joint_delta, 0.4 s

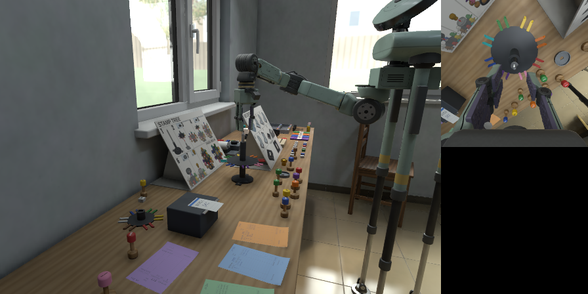R joints 20 106 -78 87 -74 102 -64, 710 235 240, 0 0 -100, -71 -71 0, 40. Torso joints 617. Base. Camera 460 1304 436, 31 -92 -25, -95 -32 0

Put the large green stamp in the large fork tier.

R493509500534515489607503 B500500500
